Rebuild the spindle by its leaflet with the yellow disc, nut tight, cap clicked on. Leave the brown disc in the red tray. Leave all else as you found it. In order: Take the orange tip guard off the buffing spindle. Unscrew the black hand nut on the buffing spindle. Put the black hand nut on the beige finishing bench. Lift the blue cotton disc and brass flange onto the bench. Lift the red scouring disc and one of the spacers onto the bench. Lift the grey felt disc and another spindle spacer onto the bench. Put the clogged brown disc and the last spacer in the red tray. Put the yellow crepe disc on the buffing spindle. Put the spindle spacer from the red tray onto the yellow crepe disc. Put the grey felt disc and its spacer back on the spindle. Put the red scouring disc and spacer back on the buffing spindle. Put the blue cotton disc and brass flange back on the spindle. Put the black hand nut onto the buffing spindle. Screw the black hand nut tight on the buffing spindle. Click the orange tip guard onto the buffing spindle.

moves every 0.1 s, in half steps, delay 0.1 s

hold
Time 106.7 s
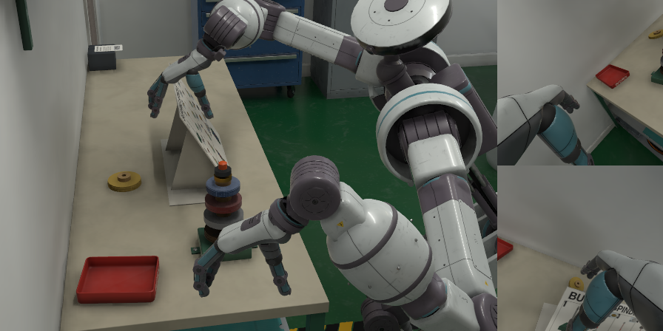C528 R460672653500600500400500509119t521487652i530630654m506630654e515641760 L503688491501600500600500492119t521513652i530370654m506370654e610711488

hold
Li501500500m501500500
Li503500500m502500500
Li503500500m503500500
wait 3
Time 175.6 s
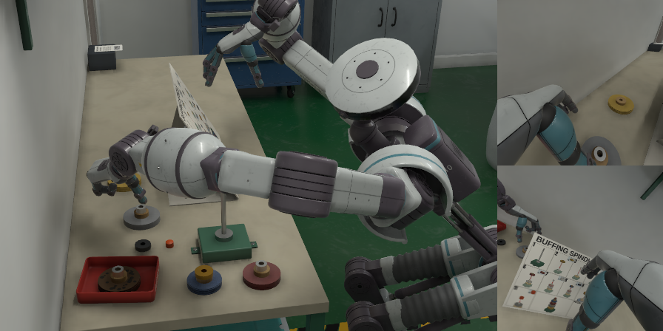C528 R494666693500600500400500509119t521486652i530630654m506630654e531669790 L421716621514591540595499469071t521504653i521379654m508446593e530651520

L479508608501502502500
R500500500 L479508608501502502500e444500565
L479508608e436528554
L479508606500502500500e434546547
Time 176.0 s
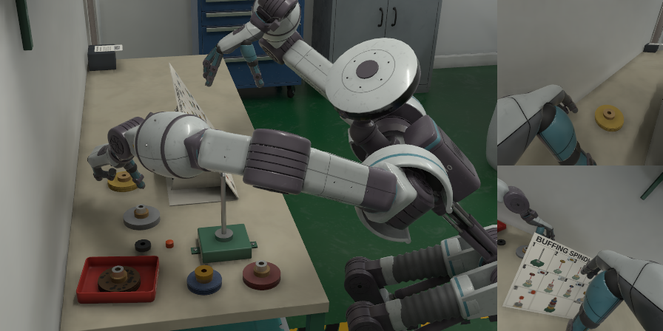C528 R494666694500600500400500509119t521486652i530630654m506630654e531669790 L416717643514591540594500467071t521504653i521379654m508446593e518648535

L480506603e438548547
L484504583502502501500e451542538
L489502557e465534527
L496500528e482520513
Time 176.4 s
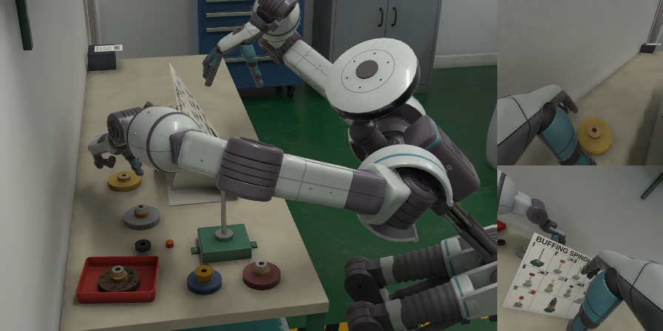C528 R494666694500600500400500509119t521486652i530630654m506630654e531669790 L412719662515591539594499466071t521504653i521379654m508446593e505656545

L500500508
hold
hold
hold
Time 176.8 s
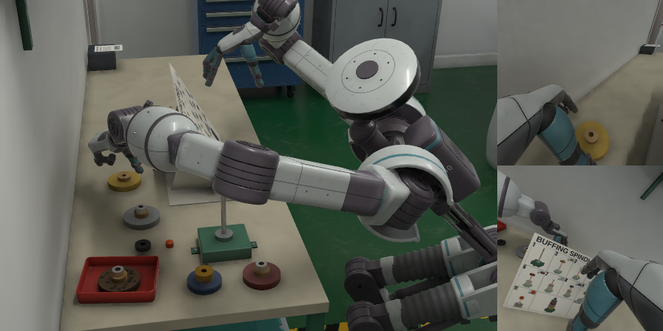C528 R494666693500600500400500509119t521486652i530630654m506630654e531669790 L412719664515591540594500466071t521504653i521379654m508446593e503659546

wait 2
L500516513
L503534526e485520510
L504556535e475536514
L504564530e478534512
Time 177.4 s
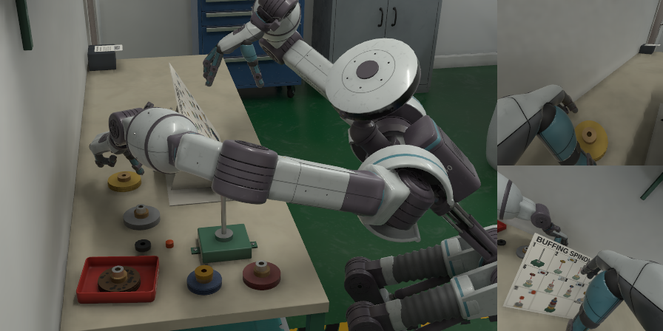C528 R494666693500600500400500509119t521486652i530630654m506630654e531669790 L412722666515591540594500466071t521504653i521379654m508446593e502660547

L501554519e483528510
L500536506t500497500i500502500e489524501
L502518501t500494500i500505500e495518494
Lt500494500i500505500
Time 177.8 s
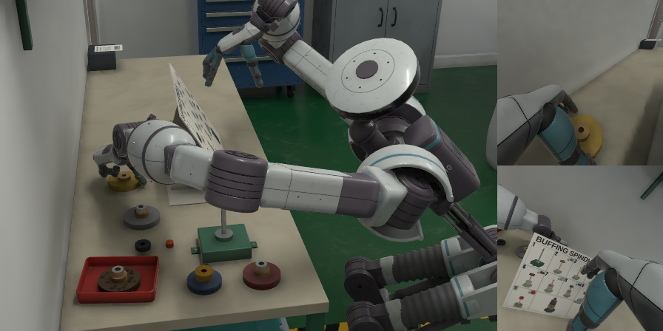C528 R494666694500600500400500509119t521486652i530630654m506630654e531669790 L413732671515591540594500466070t521504653i521380655m508446593e498667549

L500502500t500494500i500505500
Lt500499500i500505500
Lt500501500i500505500
Lt500494501
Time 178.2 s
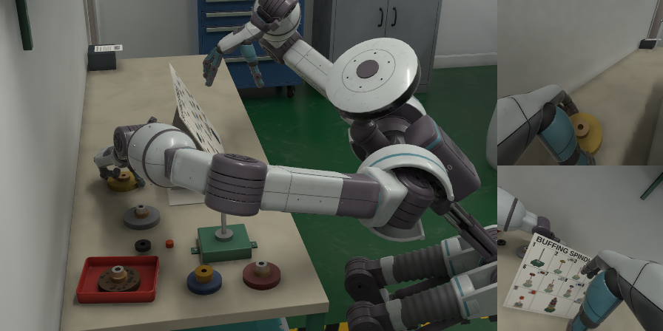C528 R494666693500600500400500509119t521486652i530630654m506630654e531669790 L413733671515591540594500466062t522498653i521386654m508446593e498668548

Lt500486501i501509501m500500497
Lt500479500i501515501m500501496
Lt500479500i501517501
Li502519501m500500496
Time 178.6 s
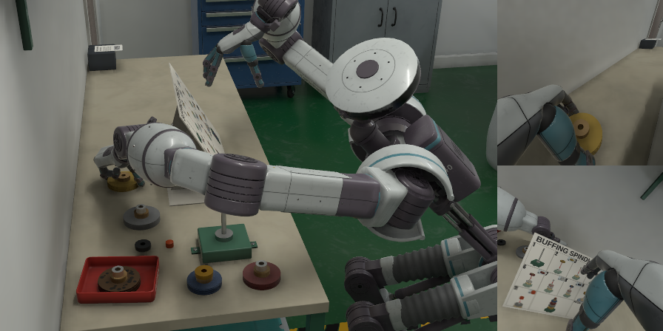C528 R494666693500600500400500509119t521486652i530630654m506630654e531669790 L413733671515591540594500466059t522496653i521388655m508446590e498668548

Lm500500496
Lm500500496
Lt501482500i501517500m500500496
L502490501500502500500
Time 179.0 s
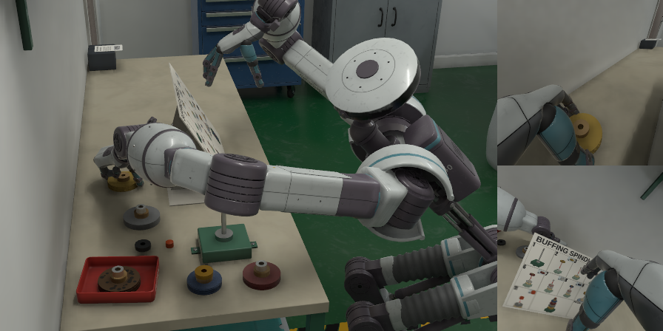C528 R494666693500600500400500509119t521486652i530630654m506630654e531669790 L413733671514591540594500466056t521494653i522390655m508446586e498668548

L503470497m500500496
L508444486500504500500
L520424466500506500500m500499497
L532416447500508500500
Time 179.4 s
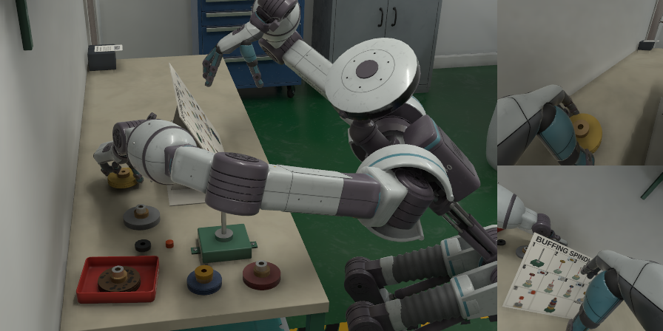C528 R494666694500600500400500509119t521486652i530630654m506630654e531669790 L413728670515591540594500465055t521493654i522390655m508446581e499666547

L541422431500508500500
L547432424500508500500m500499499
L553440420500508500500
L555442420501508498500
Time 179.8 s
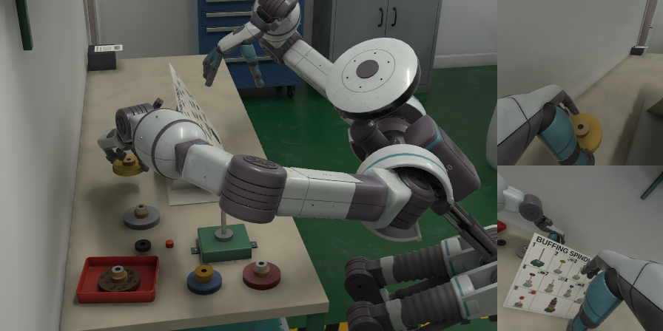C528 R494666693500600500400500509119t521486652i530630654m506630654e531669790 L421713657516591539592501460055t521493654i522391655m508445579e508663535

L557442421499508498500
L558440423499508498500e554512437
L561440426499508498500
L561440428501508498500
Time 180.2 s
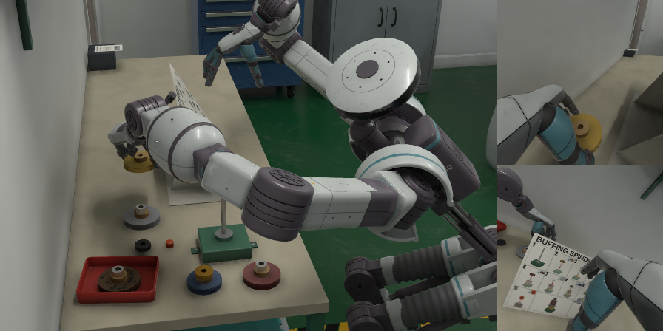C528 R494666693500600500400500509119t521486652i530630654m506630654e531669790 L433701642518591538590501456055t521493654i522391655m508444579e520664521

L564438429501508498500
L566438430498508499500
L568438432498508499500
L567440434499506498500
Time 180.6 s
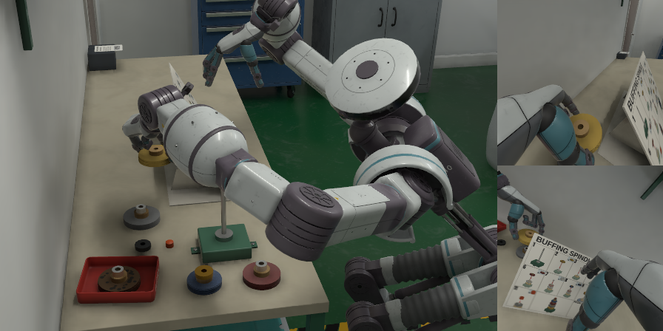C528 R494666693500600500400500509119t521486652i530630654m506630654e531670790 L446689627520591537588501452055t521493654i522391655m508444579e532666510

L567440434499506498500
L570444433499506498500t502483500
L572448431501508498500e551524463
L577456431
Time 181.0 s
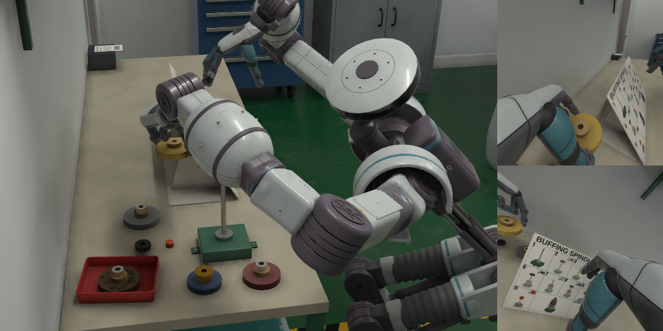C528 R494666693500600500400500509119t521486652i530630654m506630654e531669790 L460677614521591536586501448055t521493654i522391655m508444579e544668502

L580464427499506498500
L581476428499506498500
L583490430499506498500
L572504440499506498500
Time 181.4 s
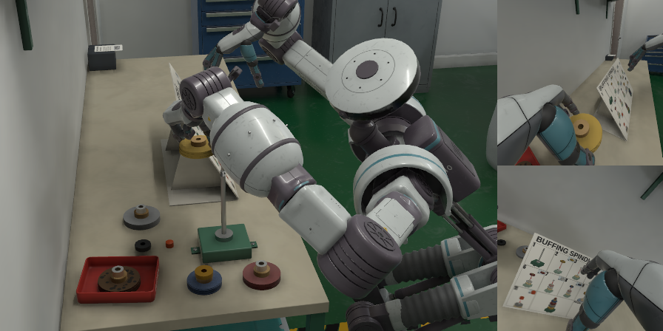C528 R494666693500600500400500509119t521486652i530630654m506630654e531669790 L476670600523591536584501445055t522493654i522391655m508444579e556675494

L555512456
L533512474
hold
hold
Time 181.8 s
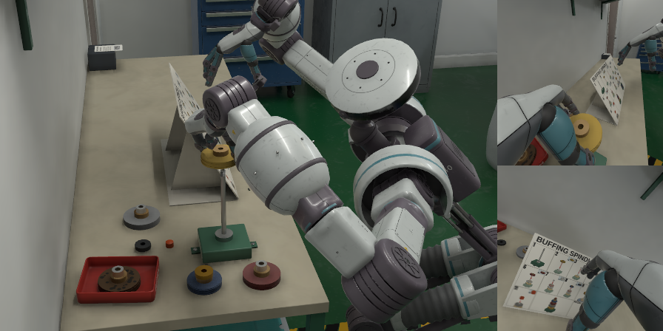C528 R494666693500600500400500509119t521486652i530630654m506630654e531669790 L488672591524591535582500443055t522493654i522391655m508444579e565683488

hold
L501508498500502500500
L504516495
L501524496
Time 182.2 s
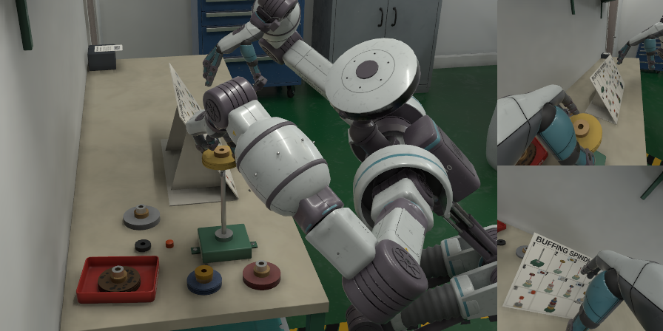C528 R494666694500600500400500509119t521486652i530630654m506630654e531669790 L488672591524591535582500443055t522493654i522391655m508444579e565683488

L501526498
L500526500
L500522500
L500514500
